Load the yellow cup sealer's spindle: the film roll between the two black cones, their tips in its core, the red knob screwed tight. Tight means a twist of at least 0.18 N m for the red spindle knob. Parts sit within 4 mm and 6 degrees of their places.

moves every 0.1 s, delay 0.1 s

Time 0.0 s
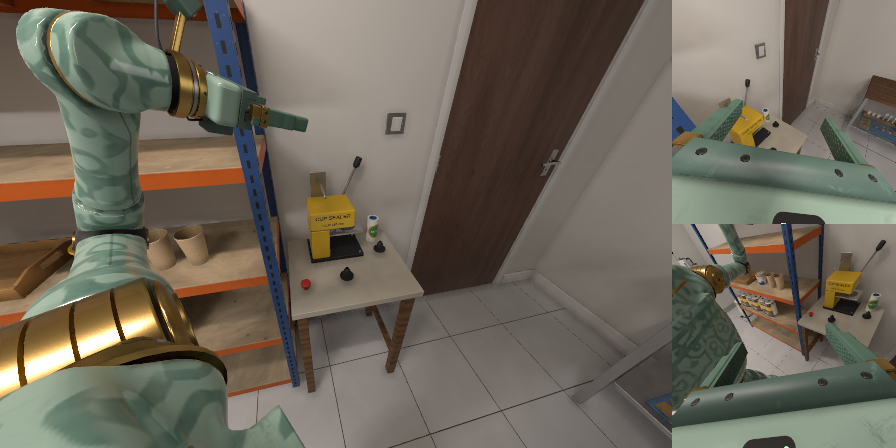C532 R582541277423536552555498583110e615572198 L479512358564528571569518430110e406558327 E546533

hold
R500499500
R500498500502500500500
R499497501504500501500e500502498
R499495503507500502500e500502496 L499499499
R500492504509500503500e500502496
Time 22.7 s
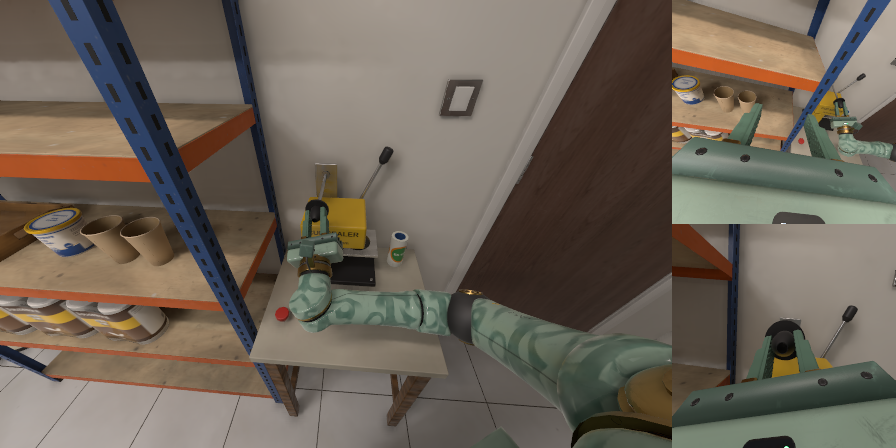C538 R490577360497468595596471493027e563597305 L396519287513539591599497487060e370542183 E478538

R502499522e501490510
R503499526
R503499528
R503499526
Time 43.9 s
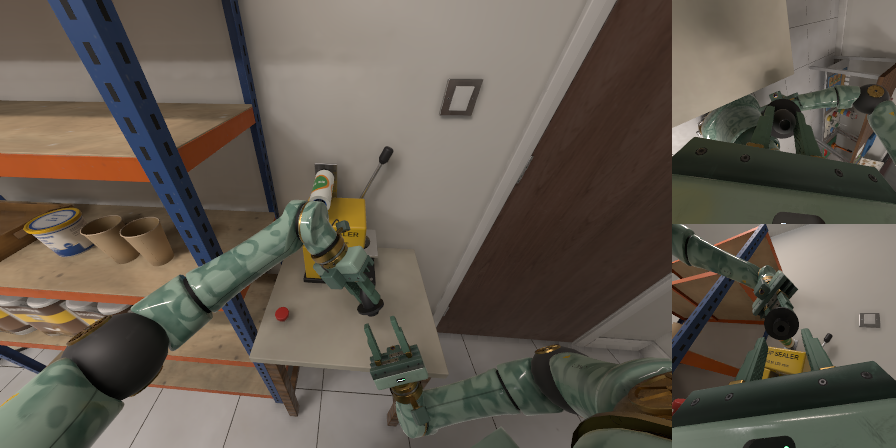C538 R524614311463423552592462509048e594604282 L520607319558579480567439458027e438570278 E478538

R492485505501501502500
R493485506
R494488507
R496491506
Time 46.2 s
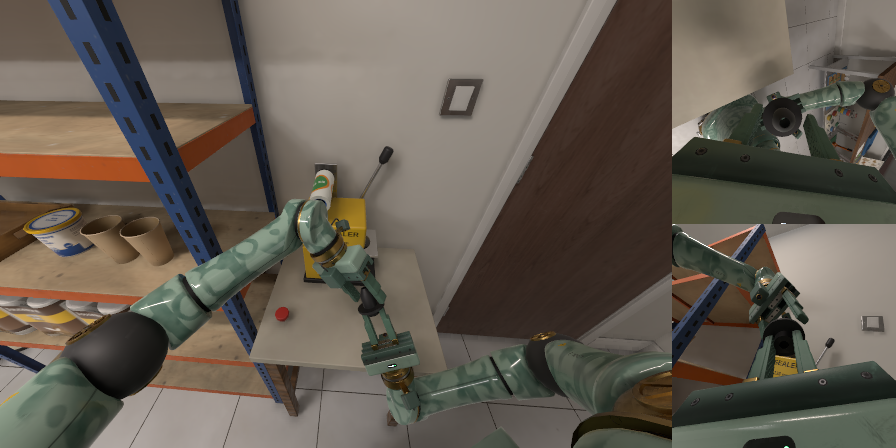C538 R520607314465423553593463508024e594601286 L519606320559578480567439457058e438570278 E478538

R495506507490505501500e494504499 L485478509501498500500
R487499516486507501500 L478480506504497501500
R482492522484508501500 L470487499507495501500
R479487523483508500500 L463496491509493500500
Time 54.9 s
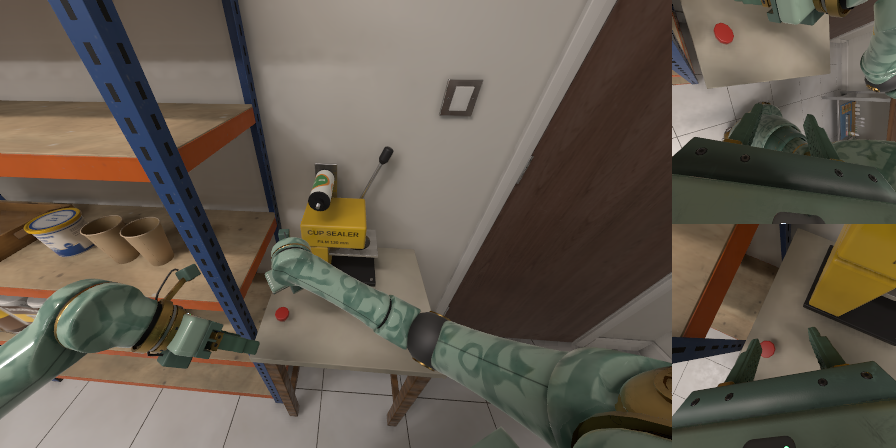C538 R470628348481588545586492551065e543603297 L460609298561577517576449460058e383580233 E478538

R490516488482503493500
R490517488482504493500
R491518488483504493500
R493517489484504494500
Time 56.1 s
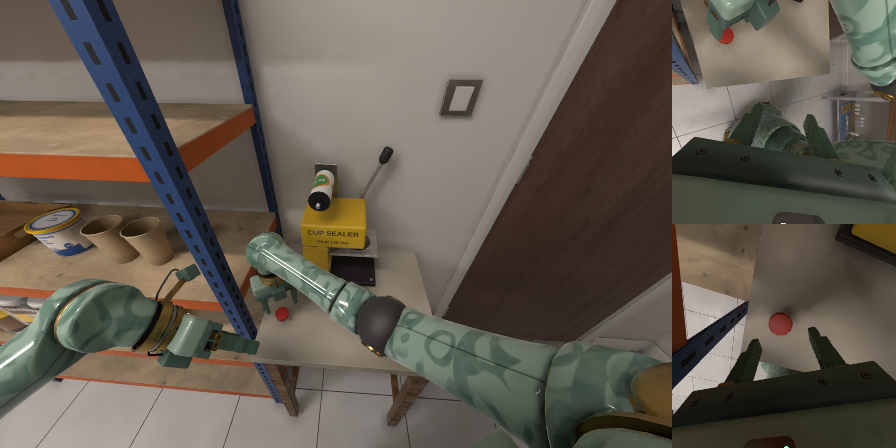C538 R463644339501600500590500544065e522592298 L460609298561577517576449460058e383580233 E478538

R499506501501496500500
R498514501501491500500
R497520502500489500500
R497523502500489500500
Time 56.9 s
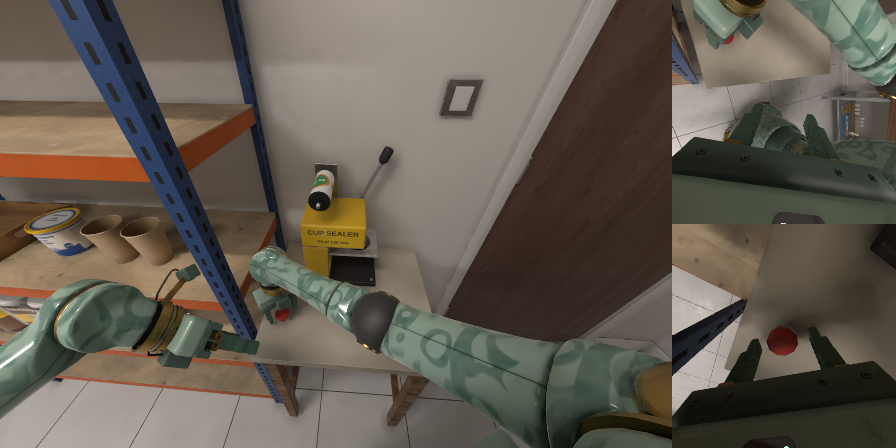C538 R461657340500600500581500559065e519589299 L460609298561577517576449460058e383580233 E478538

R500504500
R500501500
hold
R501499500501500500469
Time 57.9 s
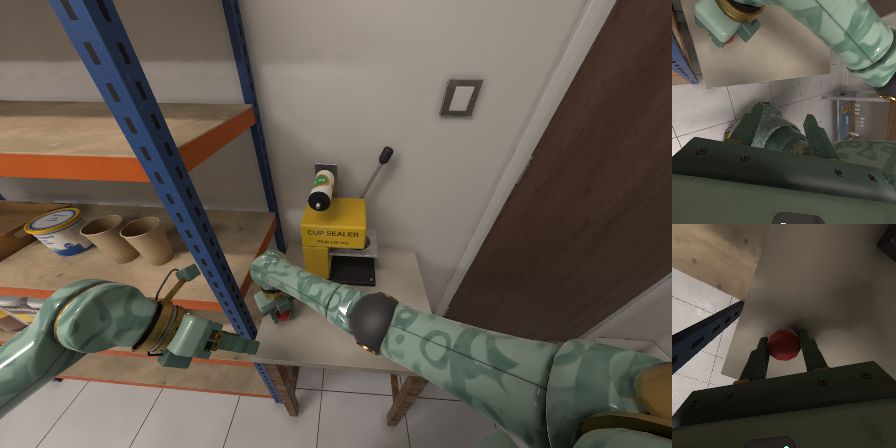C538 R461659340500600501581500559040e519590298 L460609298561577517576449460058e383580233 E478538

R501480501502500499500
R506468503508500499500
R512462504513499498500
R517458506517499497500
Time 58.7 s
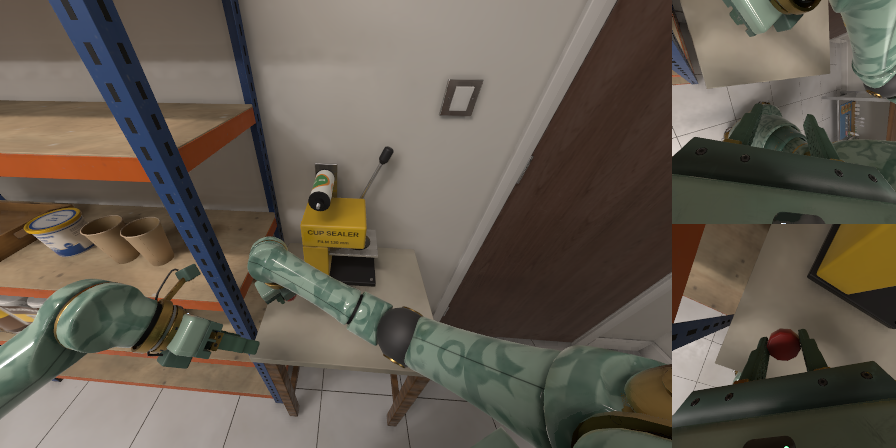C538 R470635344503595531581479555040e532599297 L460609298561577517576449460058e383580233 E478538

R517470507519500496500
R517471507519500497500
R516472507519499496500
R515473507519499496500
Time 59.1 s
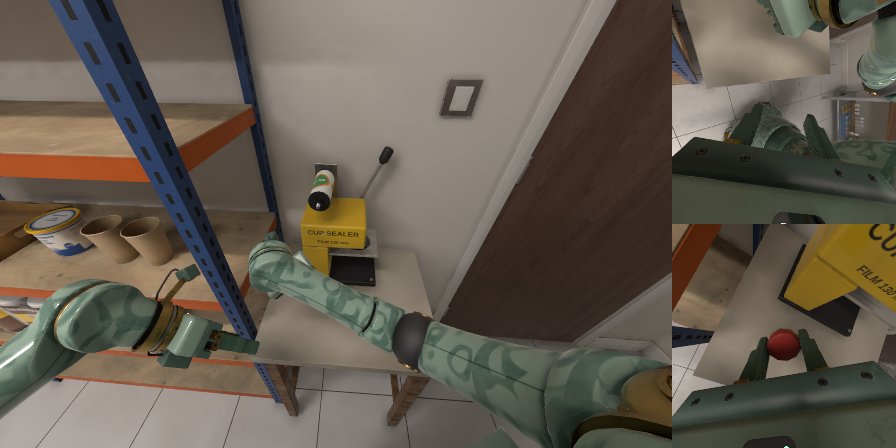C538 R477622346507583555579462548040e538602296 L460609298561577517576449460058e383580233 E478538

R514474506519499496500
R513474505519499497500
R513474505519499497500
R512474505519499496500
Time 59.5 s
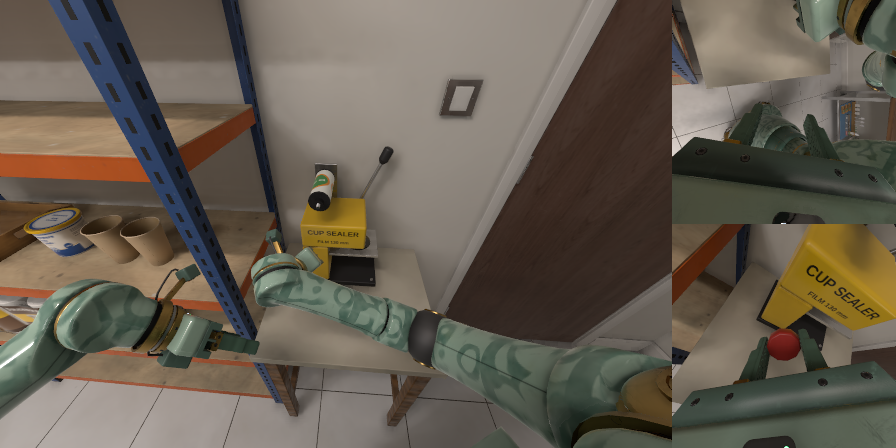C538 R483611349510565576576446536040e544602298 L460609298561577517576449460058e383580233 E478538

R511474504519498496500
R510473504519498496500
R510473504519498496500
R509472505519498496500
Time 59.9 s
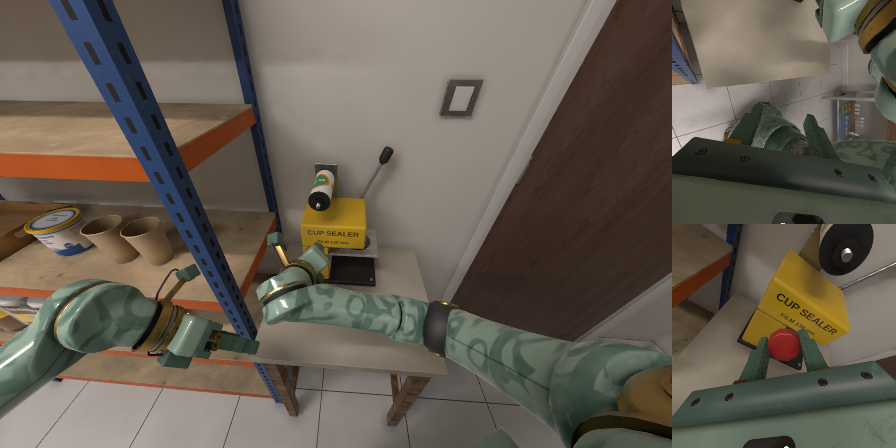C538 R488601351511541590572434522040e551600302 L460609298561577517576449460058e383580233 E478538

R507473505519498496500
R505473507518498496500
R503474508516498497500
R502479509513498497500
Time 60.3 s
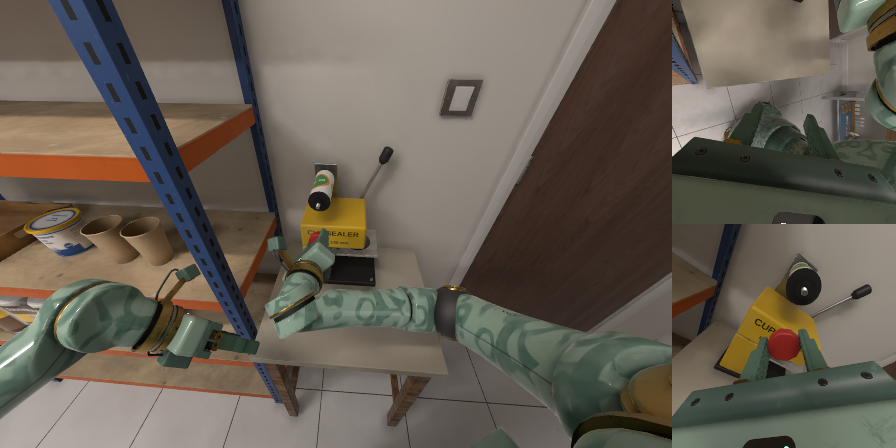C538 R491589353509515598568427505040e556595307 L460609298561577517576449460058e383580233 E478538

R501484510510498498500
R500490508506499499500
R500495506
hold
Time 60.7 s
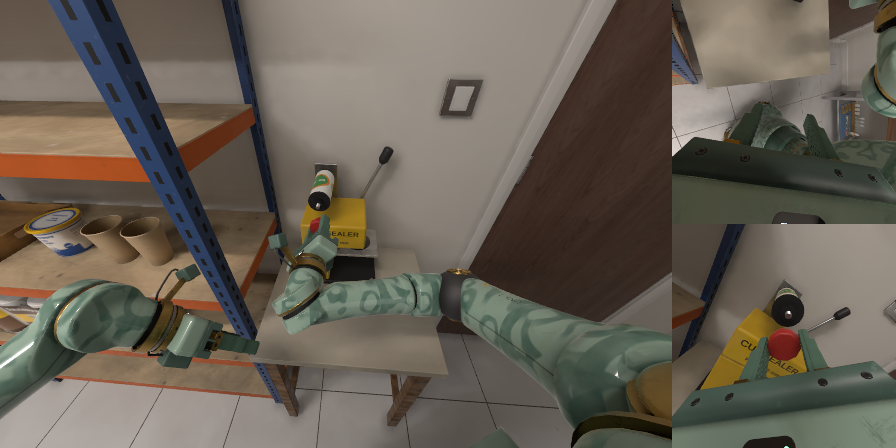C538 R491583356507500600566425495040e558590312 L460609298561577517576449460058e383580233 E478538

hold
R500499499
hold
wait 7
R499494503
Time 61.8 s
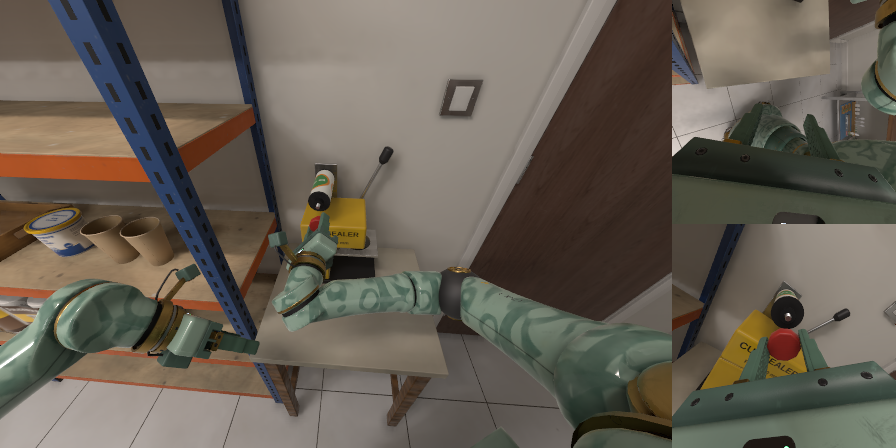C538 R491582357507500600566425495040e558589312 L460609298561577517576449460058e383580233 E478538

R497488506
R497487507
R498490506
R499493506501500500500
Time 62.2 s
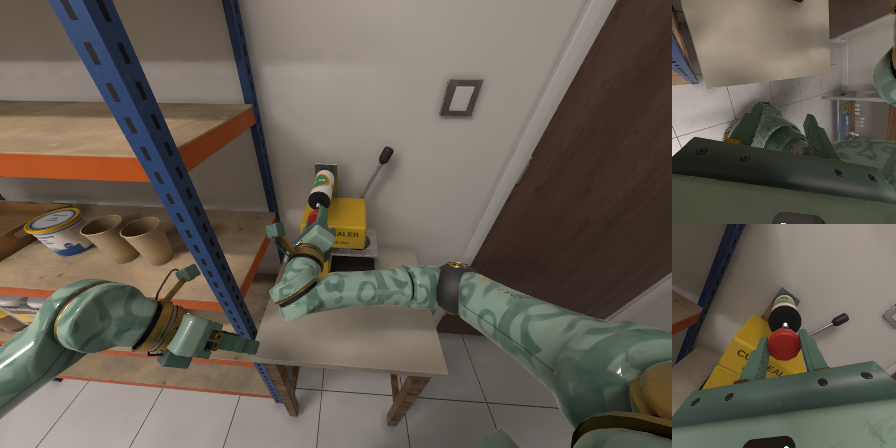C538 R490579359508500600566425495040e557588313 L460609298561577517576449460058e383580233 E478538

R500496506
R501499505
R501500505
R501500505
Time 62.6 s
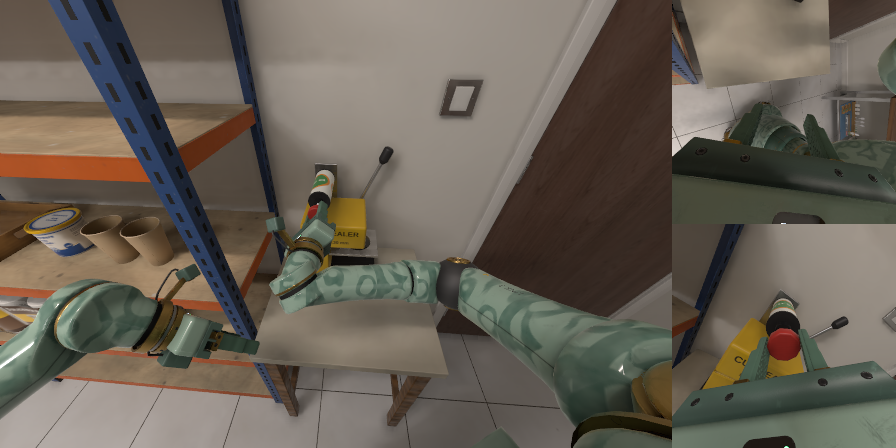C538 R490577362508499600566425494040e557586315 L460609298561577517576449460058e383580233 E478538

R501499505
hold
hold
hold
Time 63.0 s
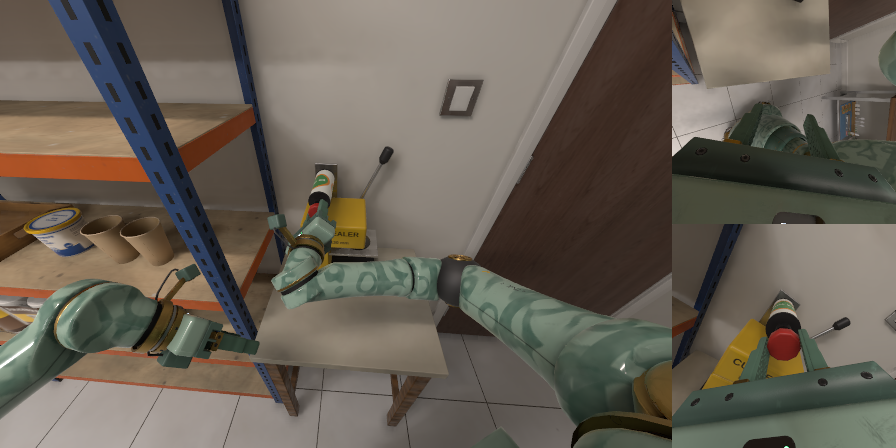C538 R490577364507499600566425495040e558585315 L460609298561577517576449460058e383580233 E478538

R500499500500500502500
R500499501501500510500
R500499503502500521500
R501499503503500536500
R501499502504500549500
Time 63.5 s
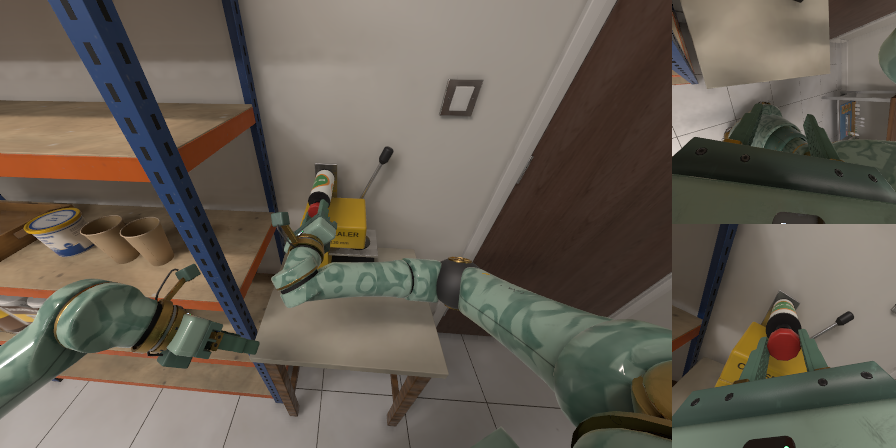C538 R490578364507499600576435494040e558586314 L460609298561577517576449460058e383580233 E478538

R500499502504500557500
R500499502504499559500
R500499503504499559500
R499499503504500558500
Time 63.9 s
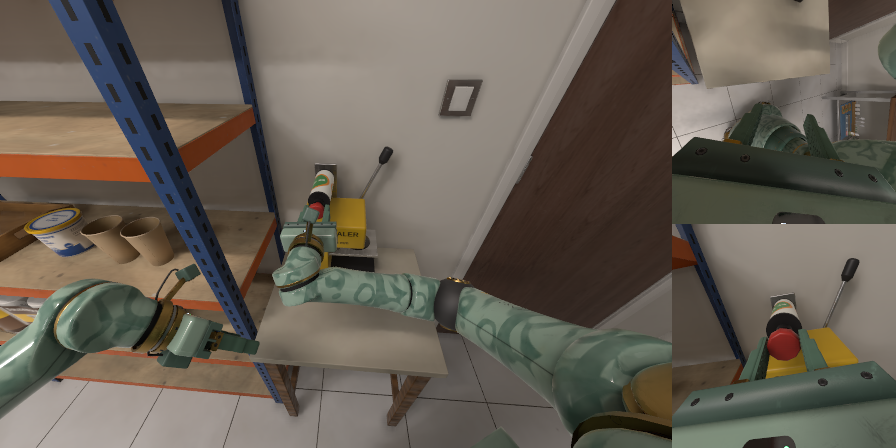C538 R490578365507500600600505493040e556594308 L460609298561577518576449460058e383580233 E478538

R499499502504500558500
R499499502504499558500
R498499502504499559500
R498499502504499559500
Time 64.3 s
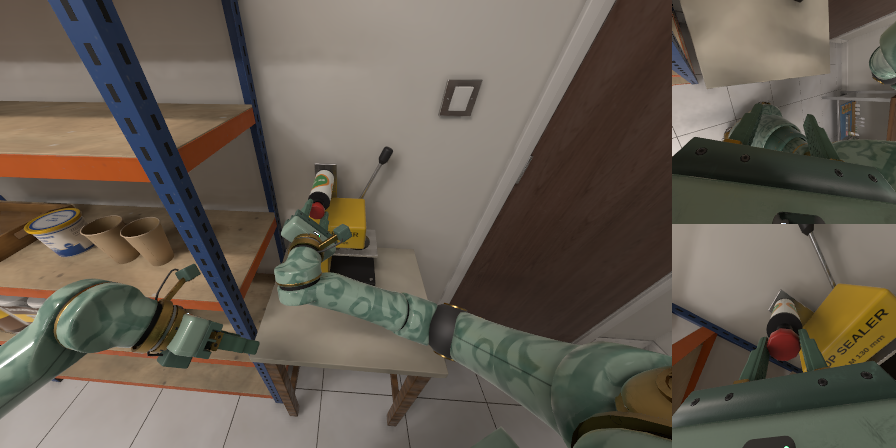C538 R490578365508500600563577495040e553603300 L460609298561577518576449460058e383580233 E478538

R497499502504499558500
R497499502504499558500
R497499502504499558500
R496499502504499558500
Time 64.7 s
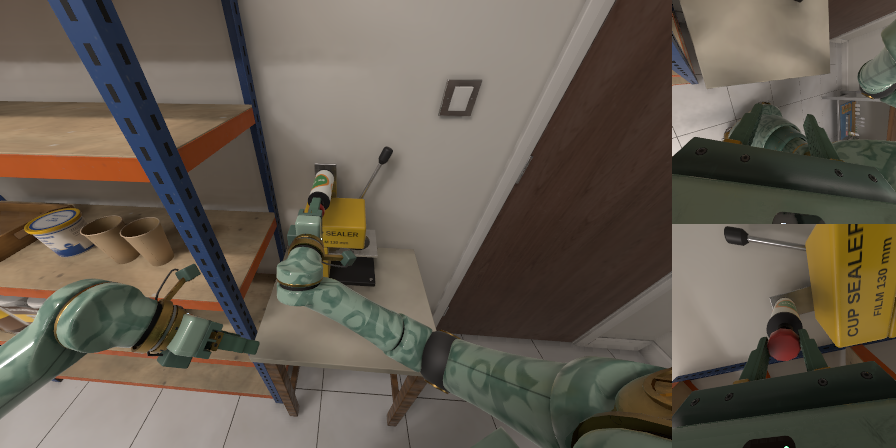C538 R490578365508499600485599502040e548609290 L460609298561577518576449460058e383580233 E478538

R496499502503498558500
R495499502504498560500
R495498501503498559500
R495498501503498554500
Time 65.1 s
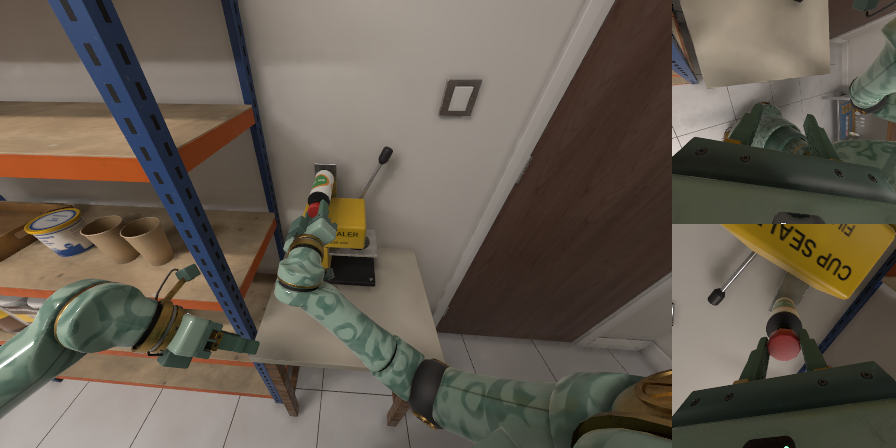C538 R491578365509499600417555508040e540613279 L460609298561577518576449460058e383580233 E478538

R495498501502498535500
R495498501501498515500
hold
hold
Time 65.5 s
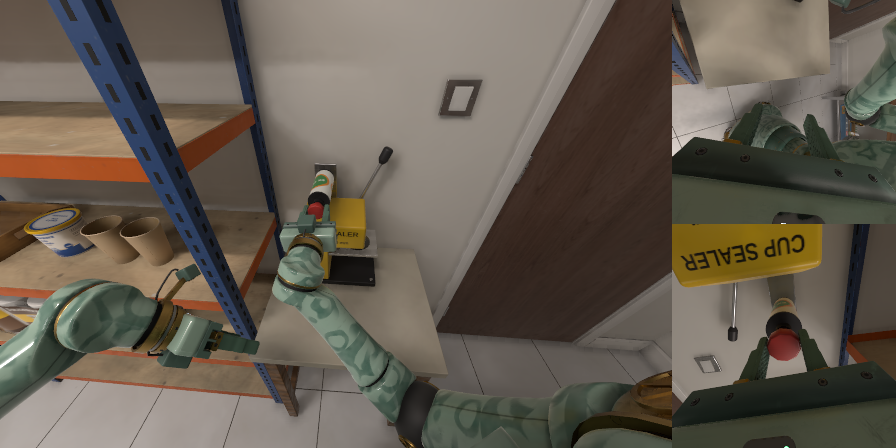C538 R491578365510500600401507510040e535614273 L460609298561577517576449460058e383580233 E478538

R497499500499498477514
R496499499497498454500
R497499499496499443500e518496523
R499499498496499442500
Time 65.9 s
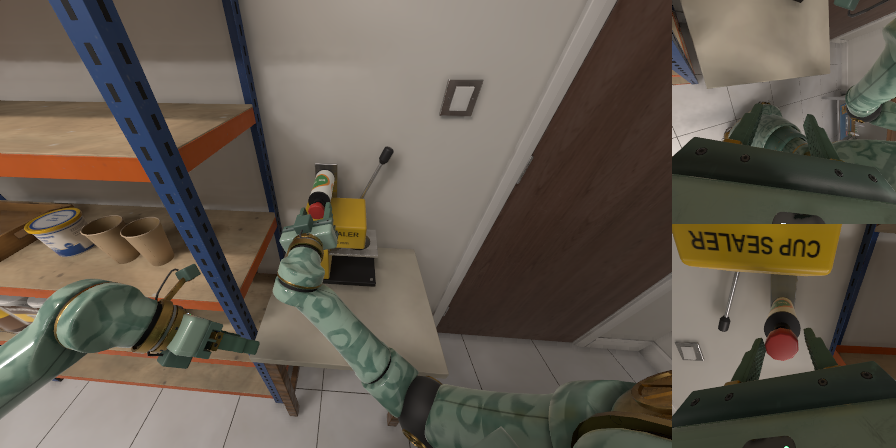C538 R490578365508500600407537508054e538614275 L460609298561577517576449460058e383580233 E478538

R501499498496500441500
R501500498497500442500
R500500498497500442500e516492523
R500500498496500442500
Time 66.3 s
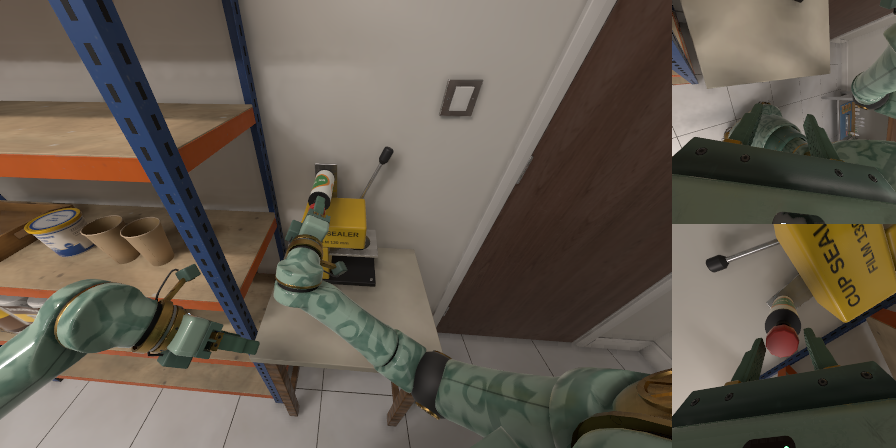C538 R490578364507499600466594503054e545611284 L460609298561577517576449460058e383580233 E478538

R500499498496501442500
R500499499496501443500e510487521
R500499499496501443500
R501499500496500442500
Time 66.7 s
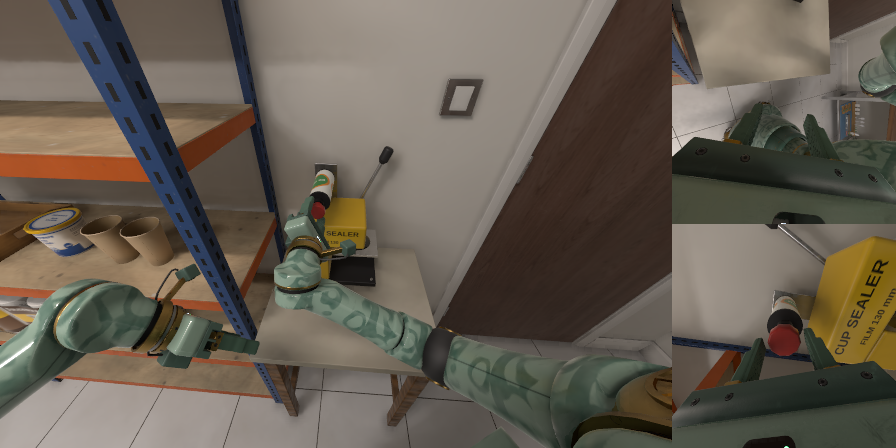C538 R490578364507499600546589497054e550607293 L460609298561577517576449460058e383580233 E478538

R500499500496500443500
R500499499496500442500e508482522
R500500499496500442500
R500499500496500442500
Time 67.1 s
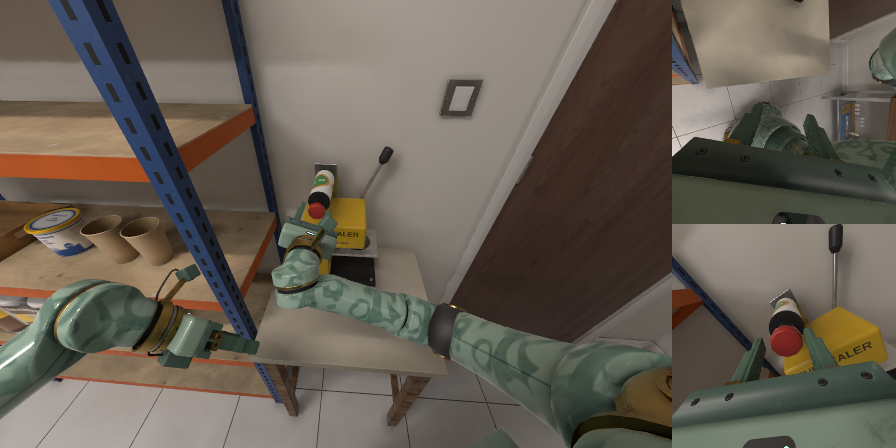C538 R489578363507499600596526493054e554601302 L460609298561577517576449460058e383580233 E478538

R500499500496501442500
R500499499496501443500
R500499499495500443500e504479517
R500499499495500442500
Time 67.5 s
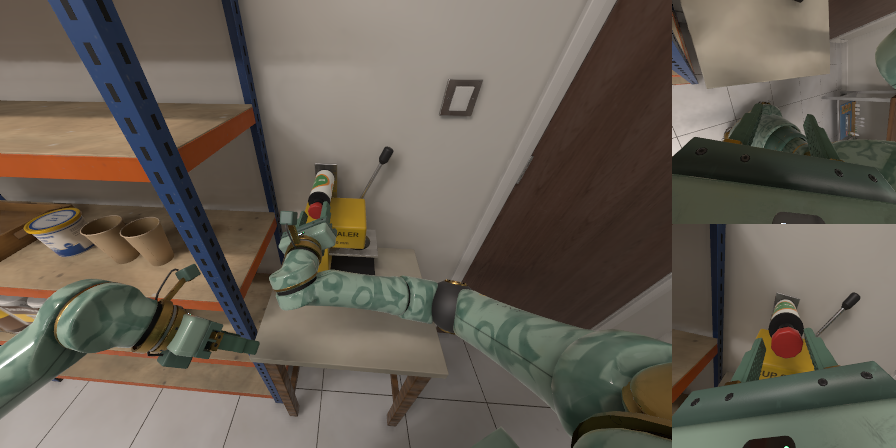C538 R489578363508499600584446493054e556593309 L460609298561577517576449460058e383580233 E478538

R501499499496500442500
R500500499496501443500
R500499500495501443500
R500499500495501447500
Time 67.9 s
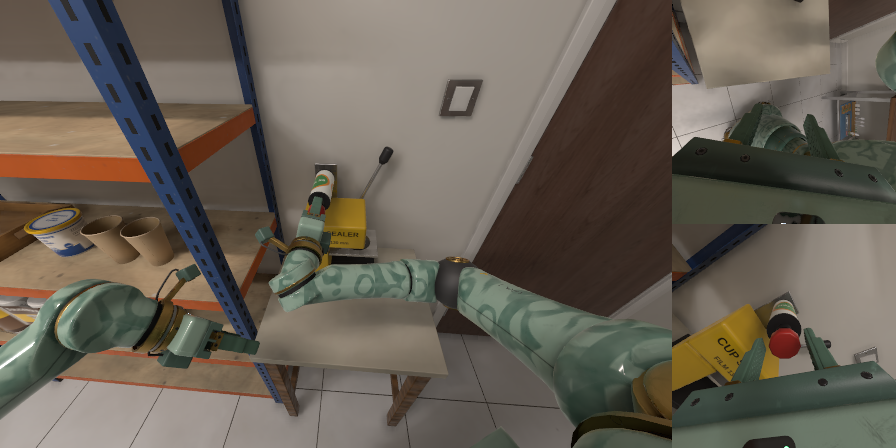C538 R489578363507499600516401498054e557585315 L460609298561577517576449460058e383580233 E478538

R500499500497500465500
R500499499499500490481
R500499499501500521500e501505498
R500500499503499545500
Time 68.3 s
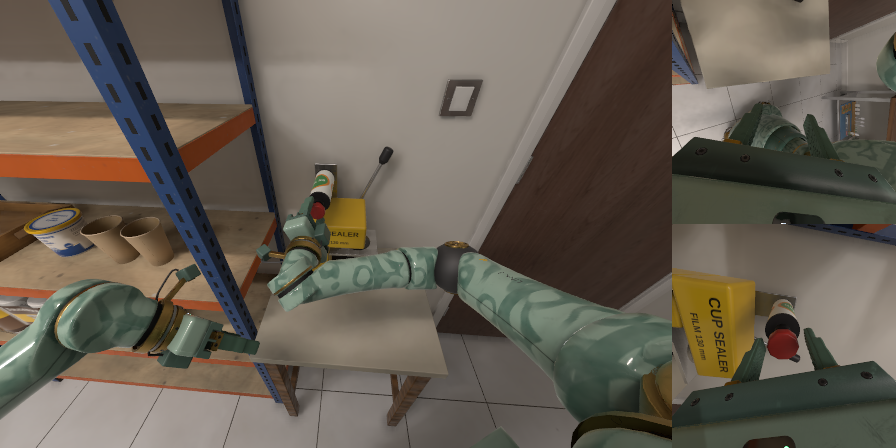C538 R488578363508499600466406502053e556579318 L460609298561577517576449460058e383580233 E478538

R500498500505499556500
R500499500505500559500
R500499500505500558500
R500500500504500558500
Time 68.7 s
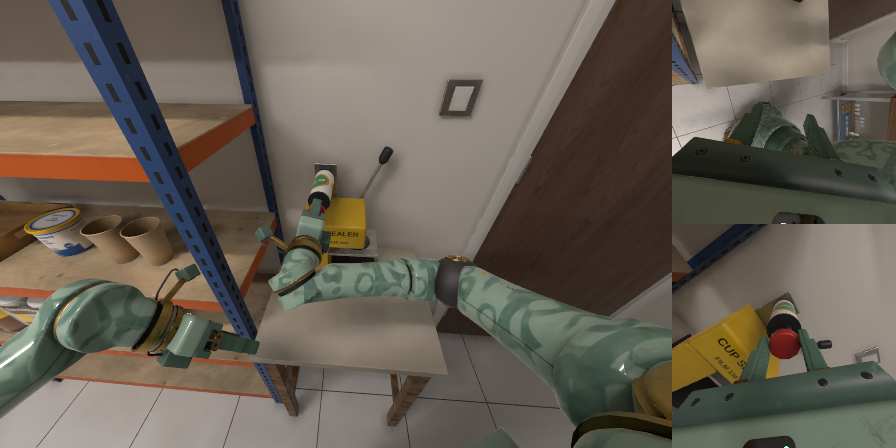C538 R489577363507500600536407497040e556586315 L460609298561577518576449460058e383580233 E478538

R500501500504500558500
R499502500504500558500
R499502501504499558500e495518483
R498503501503499557500
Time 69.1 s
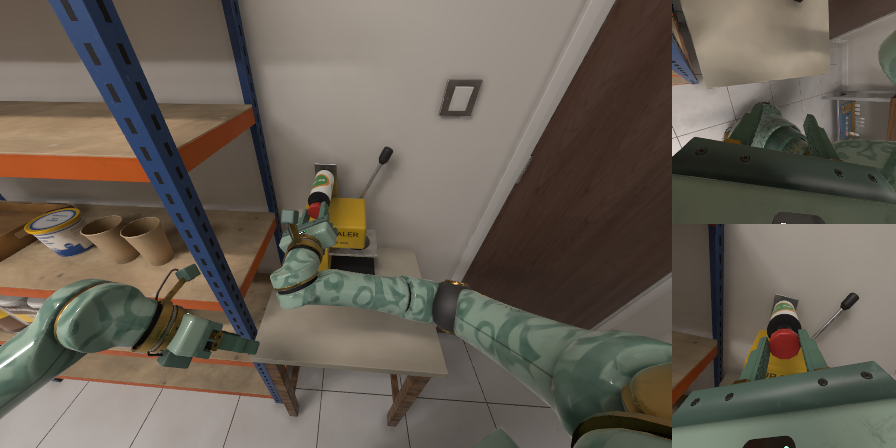C538 R489577363508499600593465492040e555595308 L460609298561577518576449460058e383580233 E478538

R498503501503499558500
R497503501503498559500e493516481
R496503501503498558500
R496503502503497559500
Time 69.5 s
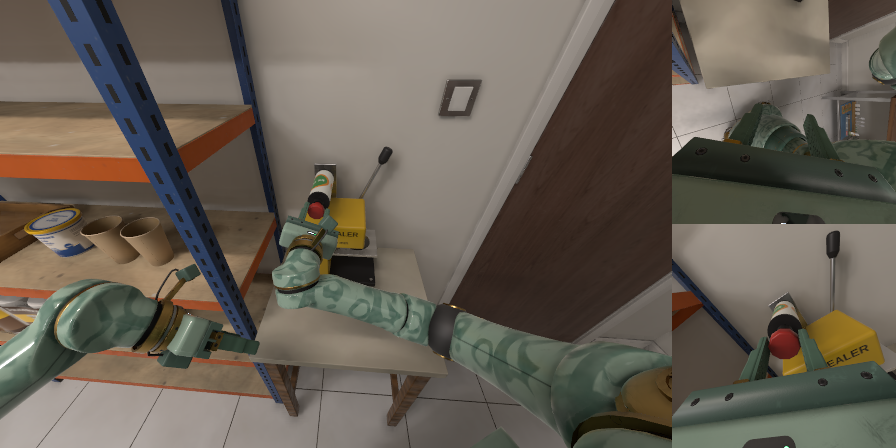C538 R490577364509498600589545493040e552602300 L460609298561577518576449460058e383580233 E478538

R495502502503497558500
R495502502503497559500e489512480
R494501502504498559500e488510481
R494500502504498559500e487509481
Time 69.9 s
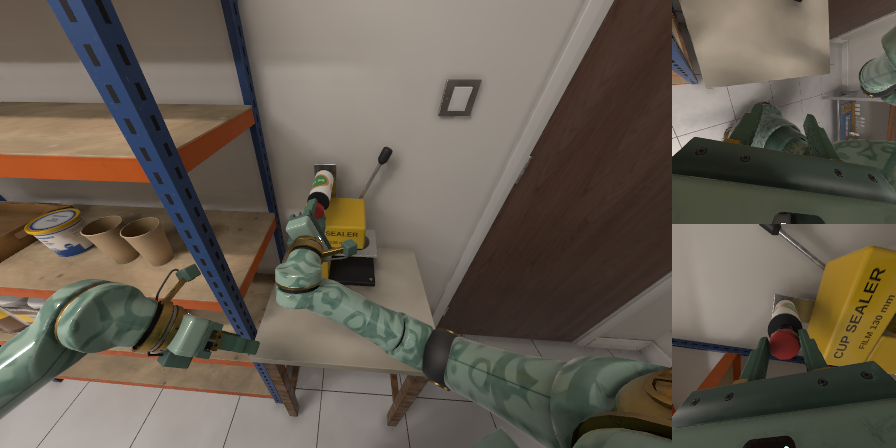C538 R491577364509499600527596498040e548608291 L460609298561577518576449460058e382580233 E478538

R494499502504497558500
R494499502504497558500
R494498502504497559500
R495498502504498555500e485504482
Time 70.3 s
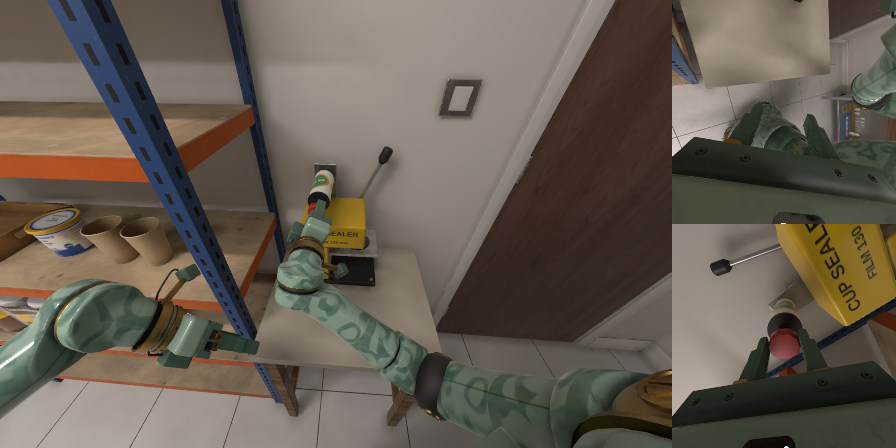C538 R491578364509499600447585505040e543612281 L460609298561577517576449460058e382580233 E478538

R495497502502498536500
R495497502501498515500
hold
hold
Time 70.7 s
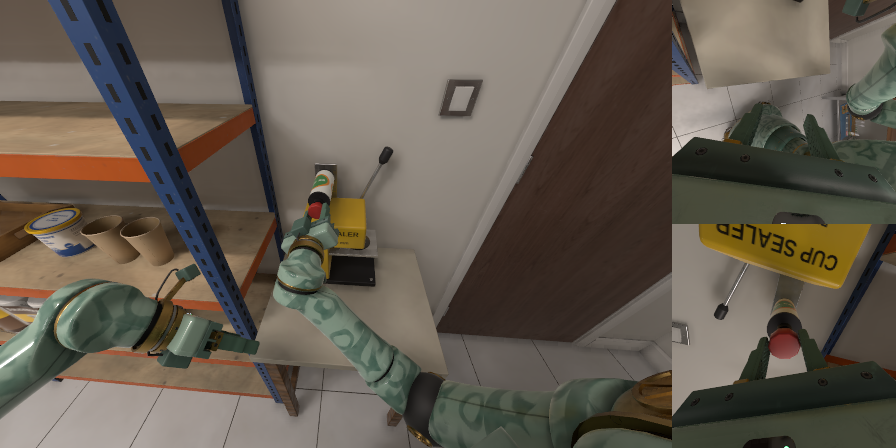C538 R491578364509500600412547508040e539614276 L460609298561577517576449460058e383580233 E478538

R499500500500500500500
hold
hold
hold
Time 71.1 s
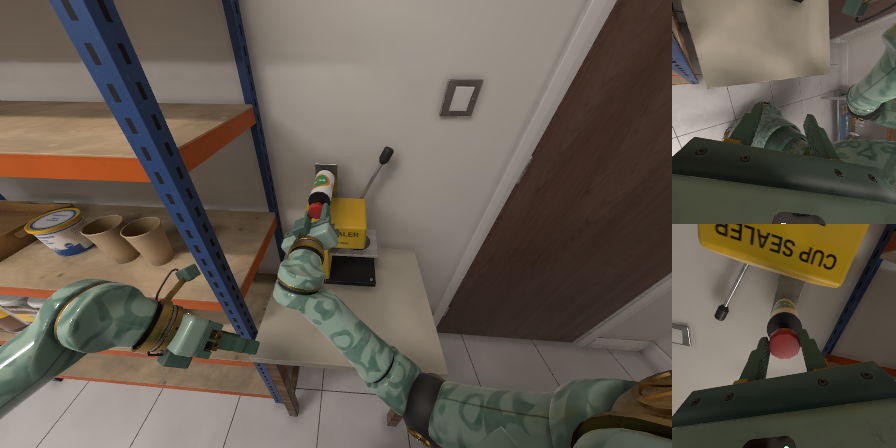C538 R491578364510500600411546508040e539614275 L460609298561577517576449460058e383580233 E478538

R500500500500500500500
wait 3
R500499500500499496514
R498498501499498476500
R497497501497498455500
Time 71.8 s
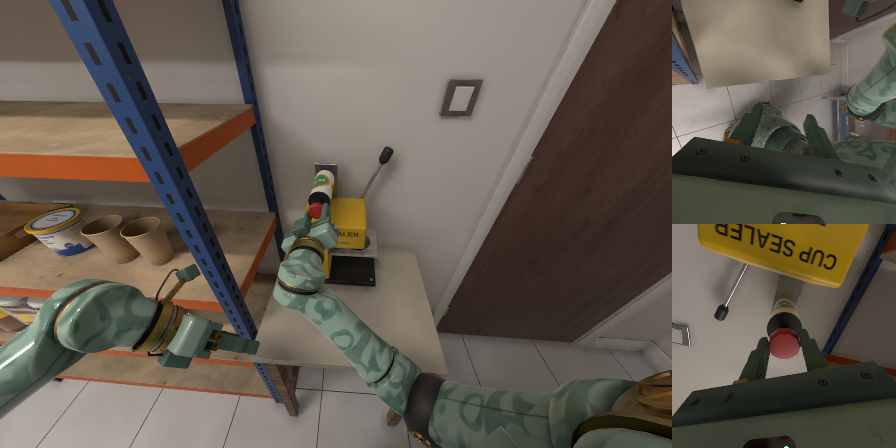C538 R491578364509500600412547508054e539614276 L460609298561577517576449460058e383580233 E478538

R497498500497500443500e514492524
R499499499497500441500
R500500500496501442500
R500499500496501442500e512490523
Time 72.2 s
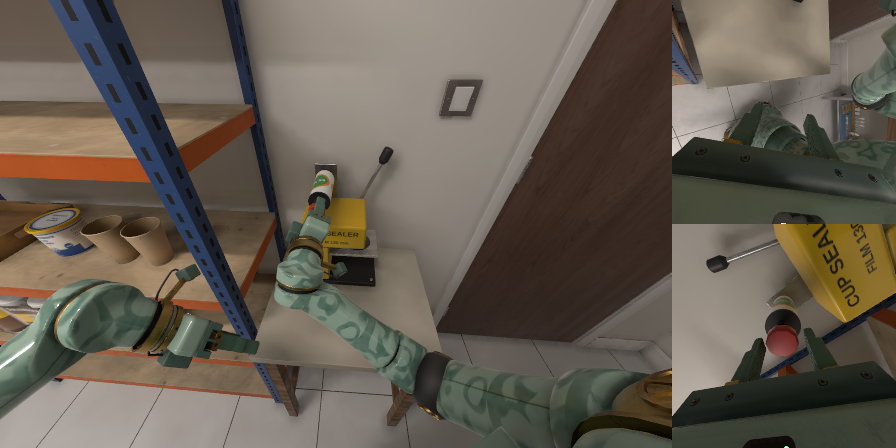C538 R490578364507499600465594503054e545611284 L460609298561577517576449460058e383580233 E478538

R500499499496501442500
R501499499496500442500
R500499500496500442500e512486522
R500499500496500442500
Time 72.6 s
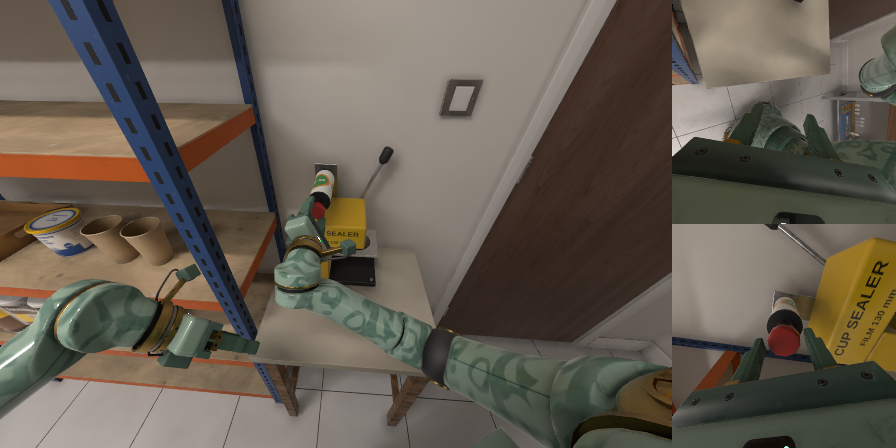C538 R490578364508499600546589497054e550607293 L460609298561577517576449460058e383580233 E478538

R500500500496501442500
R500500499496501443500
R500499499496500443500e508482521
R501499499496500443500
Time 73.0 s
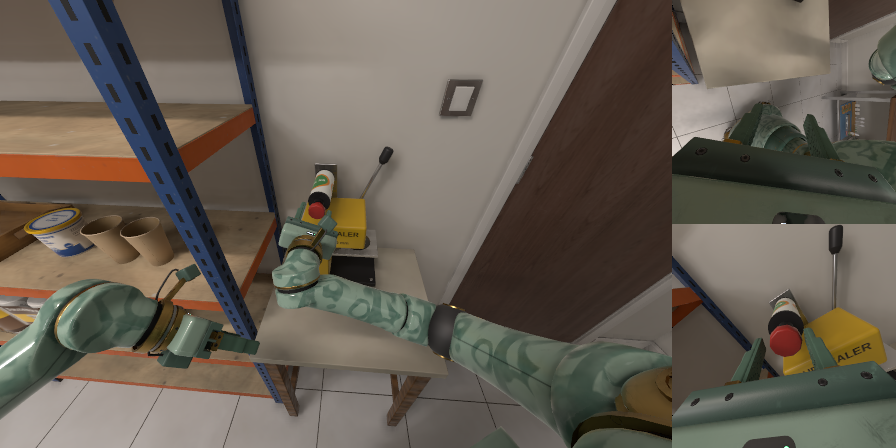C538 R489578364508499600597525493054e553601301 L460609298561577517576449460058e383580233 E478538

R501499500496500443500
R500499500495501443500
R500499499495501442500
R499499499495500443500e502478517
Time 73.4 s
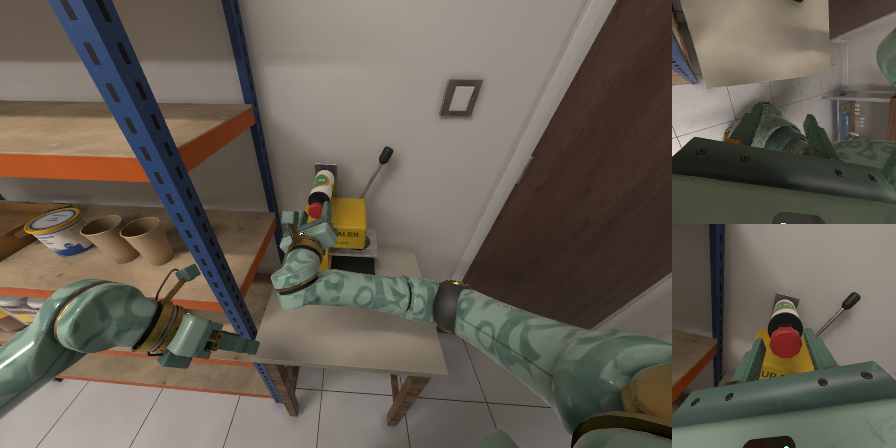C538 R489578364508499600584445493054e556593309 L460609298561577517576449460058e383580233 E478538

R500499499496500443500
R500499500496500443500
R500499499495501443500
R500499499495501447500
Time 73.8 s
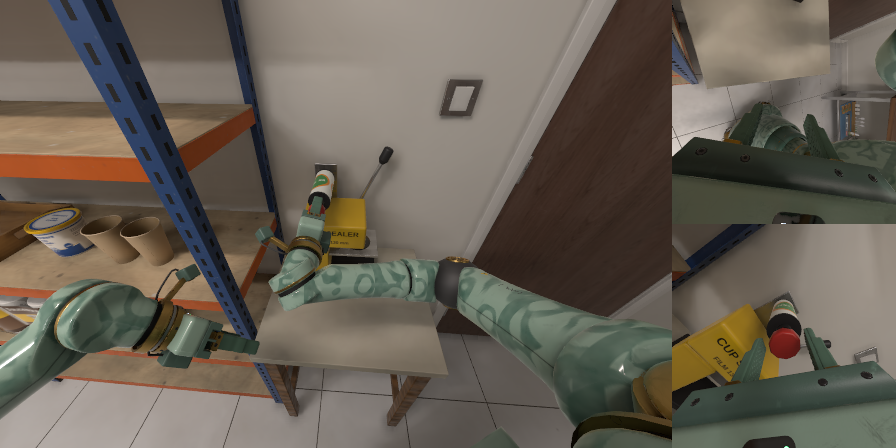C538 R489578363507499600515401498054e557584316 L460609298561577517576449460058e383580233 E478538

R500499499497500466500
R501500500499500491481
R501500500501500521500
R500500500503499544500
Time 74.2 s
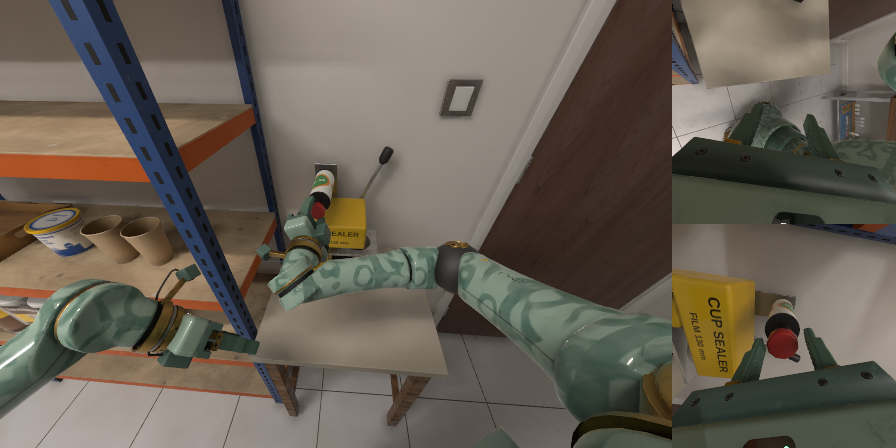C538 R489577363508499600466406502054e556579318 L460609298561577517576449460058e383580233 E478538

R500499499505499556500e501519489
R500499500505500558500
R500500500505500558500
R500500500504500558500
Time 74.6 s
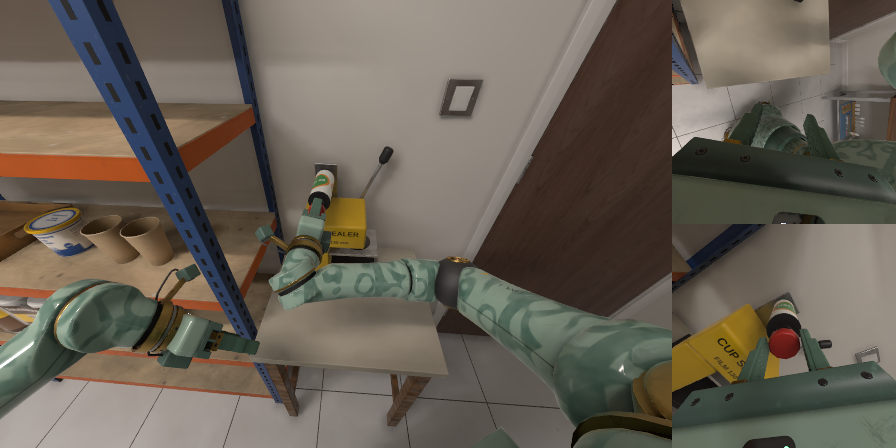C538 R489577363507500600536407497040e557586314 L460609298561577517576449460058e383580233 E478538

R500501501504500557500
R500501501504500557500e497518484
R499502501504499558500
R499502501504499558500
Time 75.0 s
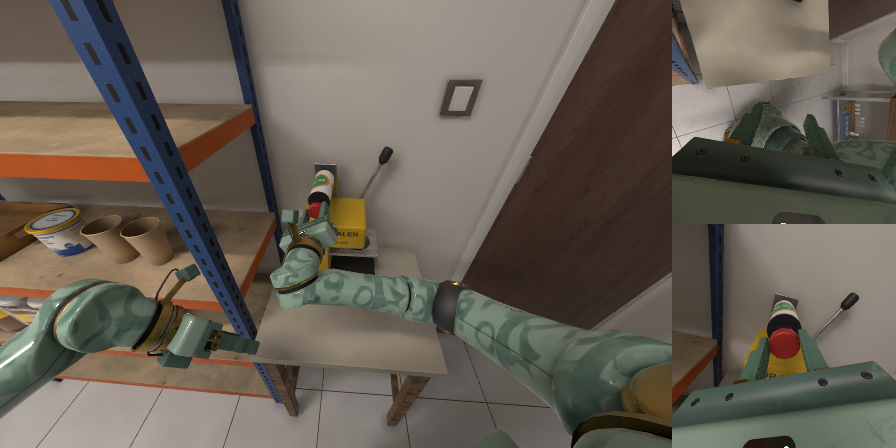C538 R489577364508499600593464492040e555595308 L460609298561577518576449460058e383580233 E478538

R498502501503499558500
R498502502503498558500
R497502502503498559500e492515481
R496502502503498559500
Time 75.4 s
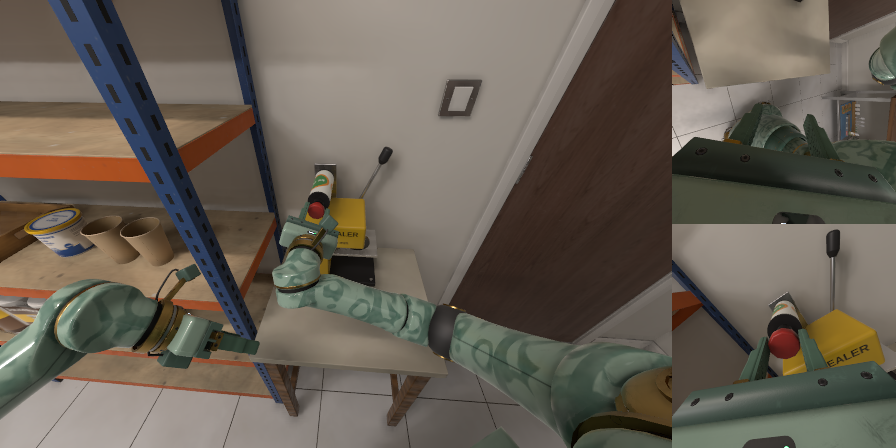C538 R490577364509499600589545493040e552603300 L460609298561577518576449460058e383580233 E478538

R496502502503498558500
R496501502503498555500e490511481
R495501502503498543500e492507487
R495500502502498529500
